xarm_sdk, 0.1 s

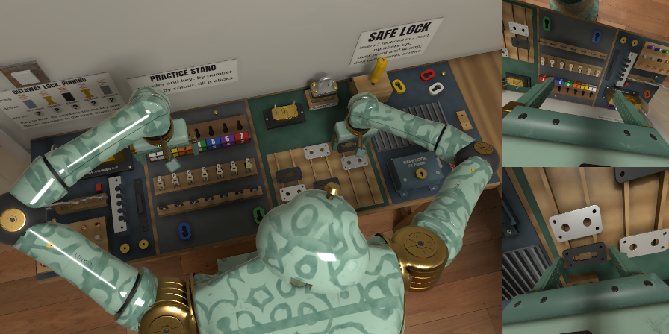R 468 -300 21, 0 -2 -100, 0 100 -2, 84. L 418 202 301, 0 -1 -100, 0 100 -1, 110. Base. Camera -12 98 1258, 35 -7 -93, -21 -98 0
right.set_servo_cartesian([468.2, -299.9, 20.6, -179.1, 0.2, 180.0])
right.set_gripper_position(653)
left.set_servo_cartesian([417.6, 201.9, 301.4, -179.4, 0.3, 179.9])
left.set_gripper_position(850)
base.move(0.0, 0.0, 0.0)

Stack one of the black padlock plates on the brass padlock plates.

right.set_servo_cartesian([468.2, -299.7, 20.2, -179.1, 0.2, 180.0])
right.set_gripper_position(512)
left.set_servo_cartesian([417.7, 202.0, 301.3, -179.4, 0.3, 179.9])
